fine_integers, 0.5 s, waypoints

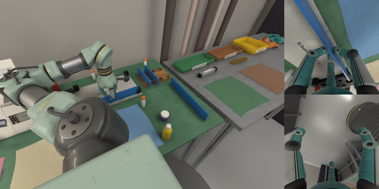R 264 -537 250, 0 0 -100, 0 100 0, 142, tips 0 -82 147, 71 41 147, -71 41 147. L 137 554 49, -1 -1 -100, 3 -100 1, 0, tips 0 9 145, 6 -5 144, -4 -6 145. Base. Head 62 45. Camera 61 72 526, 33 62 -71, 88 -47 0
26428,-53664,25043,0,-31400,-2,14210,0,-8183,14668,7070,4081,14674,-7070,4080,14674,13716,55367,4917,31337,531,-150,0,0,917,14505,601,-525,14406,-356,-551,14465,0,0,0,10811,7838

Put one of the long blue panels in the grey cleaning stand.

26435,-53767,24982,1,-31397,14,14210,0,-8180,14669,7068,4079,14675,-7068,4079,14675,13711,55328,3796,31332,533,-162,3329,0,-1773,12664,-2327,1354,11654,2605,1527,11472,-2,22,3,10803,7838
